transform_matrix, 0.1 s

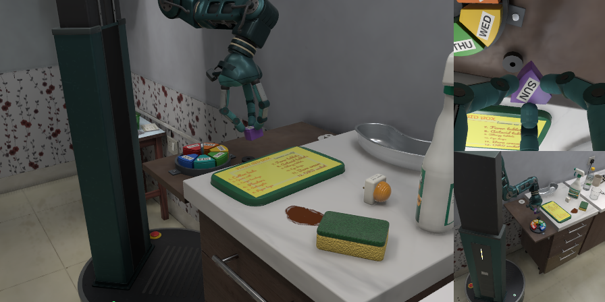R 358 -246 54, 18 -10 -98, 87 48 11, 26, tips 0 -21 153, 19 11 152, -19 11 152. Base. Camera 510 -1242 391, -19 91 -37, 98 19 -4
matrix: -0.456 0.871 0.185 0.358 0.872 0.478 -0.104 -0.246 -0.179 0.114 -0.977 0.054; gripper: 0.026; thumb: 0.000 -0.021 0.153; index: 0.019 0.011 0.152; middle: -0.019 0.011 0.152
base: 0.000 0.000 0.000

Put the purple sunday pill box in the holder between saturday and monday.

matrix: -0.311 0.899 0.308 0.309 0.905 0.379 -0.193 -0.259 -0.290 0.219 -0.932 0.074; gripper: 0.011; thumb: 0.000 -0.015 0.150; index: 0.012 0.007 0.149; middle: -0.012 0.007 0.149
